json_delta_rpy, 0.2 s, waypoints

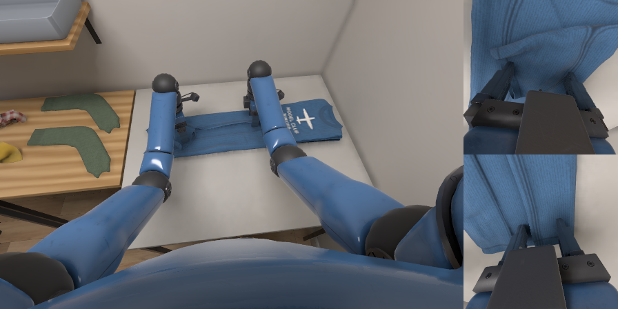R 637 -160 798, -5 0 -100, 100 0 -5, 54. L 605 139 801, -5 -1 -100, 95 30 -5, 92. Base. Camera 95 -7 1483, 48 -5 -87, -11 -99 0

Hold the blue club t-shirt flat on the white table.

{"right": {"position": {"x": -0.9, "y": -0.2, "z": -2.5}, "rotation": {"roll": 0.0, "pitch": 0.6, "yaw": 0.0}, "grip": 0.57}, "left": {"position": {"x": 0.0, "y": -0.1, "z": -1.5}, "rotation": {"roll": -0.1, "pitch": 0.4, "yaw": 0.0}}, "base": {"forward": -0.1, "left": 0.2, "turn_left": 0.0}}
